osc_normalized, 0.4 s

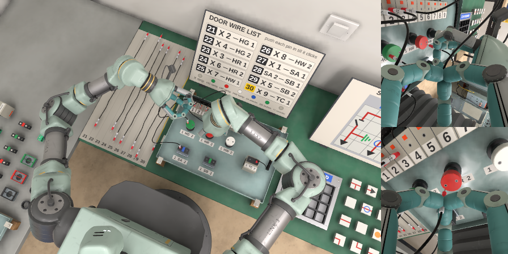R 486 -34 119, -1 15 -99, -86 -50 -7, 0, tips 0 -9 132, 6 3 132, -7 5 132. L 500 51 197, 1 -85 -53, 58 -43 69, 0, tips 0 5 133, 6 -5 134, -9 -5 130. Base. Camera 191 -98 1196, 24 11 -96, 41 -91 0

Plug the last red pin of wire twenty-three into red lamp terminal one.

[-0.012, 0.015, -0.049, -0.008, 0.018, -0.002, 0.99, 0.000, 0.000, 0.000, 0.000, 0.000, 0.000, 0.000, 0.000, 0.000, 0.000, 0.000, 0.000, 0.000, 0.000, 0.000, 0.99, 0.000, 0.017, 0.006, 0.013, -0.007, 0.005, -0.008, -0.003, 0.003, 0.000, 0.000, 0.000]
